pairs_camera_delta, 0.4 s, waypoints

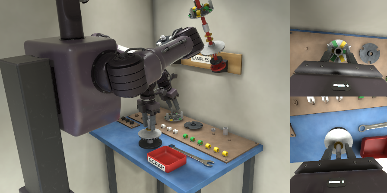R 19 134 1297, 5 95 31, 62 21 -76, 42. L 156 54 1545, 38 76 52, 61 21 -76, 46. Base. Camera 1472, -5 -95 -31

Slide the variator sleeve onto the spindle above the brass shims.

R: position x=+82 y=-12 z=+20 rotation rx=+8.3 ry=+24.7 rz=+2.0 | L: position x=+0 y=+0 z=+0 | base forward=+0 left=+0 turn_left=+0.0
